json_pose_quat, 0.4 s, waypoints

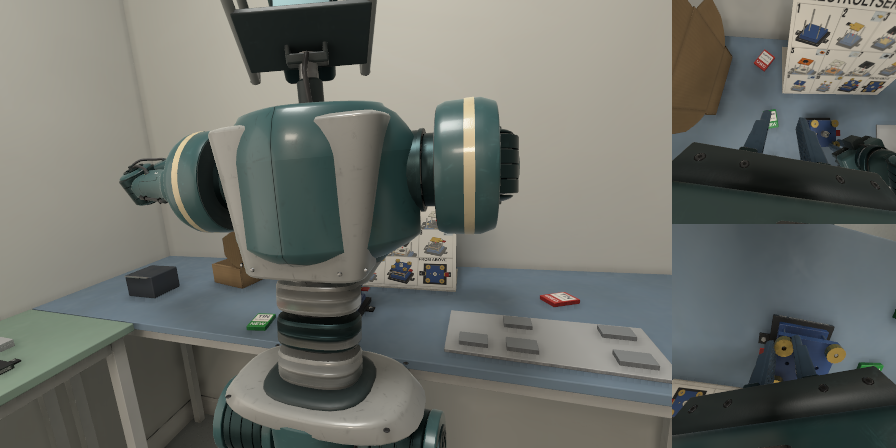R 331 67 91, -1 0 -100, -41 91 0, 23. L 418 268 308, 46 -10 -88, -21 -98 0, 36. Base. Camera -458 -214 419, 91 36 -20, 35 -93 -8
{"right": {"position": [0.331, 0.067, 0.091], "rotation": [0.002, 0.208, -0.978, -0.001], "gripper": 0.023}, "left": {"position": [0.418, 0.268, 0.308], "rotation": [0.027, 0.965, -0.102, 0.239], "gripper": 0.036}, "base": [0.000, 0.000, 0.000]}

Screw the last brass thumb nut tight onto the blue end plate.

{"right": {"position": [0.333, 0.066, 0.092], "rotation": [0.002, -0.236, -0.972, 0.000], "gripper": 0.015}}
